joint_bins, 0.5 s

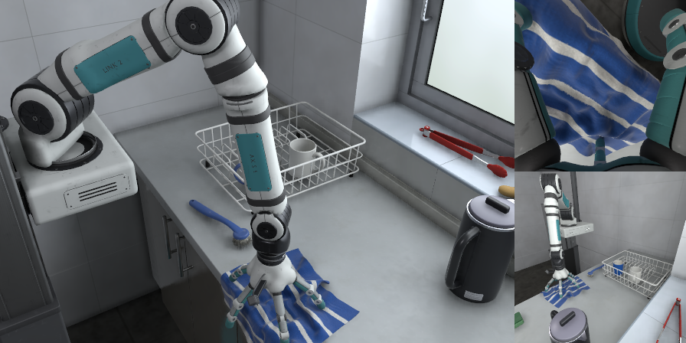R joints 44 53 116 2 10 -118, 368 -291 -1, 1 0 -100, 31 95 0, 158, tips 0 -110 132, 100 -32 137, 67 93 131, -66 90 133, -106 -33 133. Torso joints 809. Camera -68 -937 882, 44 71 -56, 85 -52 0

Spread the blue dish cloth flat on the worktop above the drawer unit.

128 128 128 127 128 129 255 128 123 125 134 126 123 128 130 127 127 129 127 120 125 122 128
